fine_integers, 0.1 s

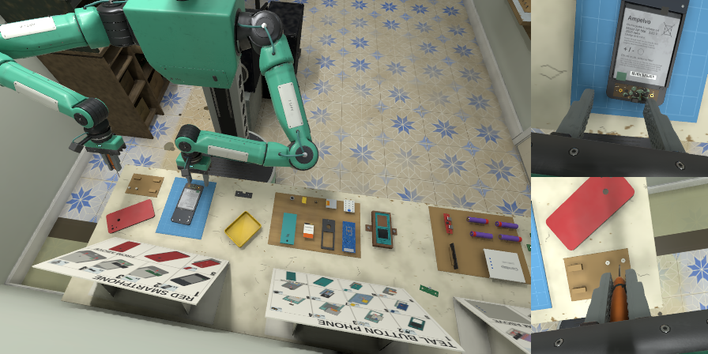R 476 -233 958, 33 0 -94, 0 -100 0, 15. L 446 35 859, 24 -2 -97, -7 -100 0, 56. Base. Camera 877 368 1751, -48 -8 -88, -14 99 -2
47628,-23318,95816,30943,11,5320,1459,44573,3496,85930,31065,-1109,3722,5619,0,0,0

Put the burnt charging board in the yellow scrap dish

47640,-23334,95827,30948,13,5328,0,44396,1434,85940,30992,-1245,4191,5120,-3,-6,-4
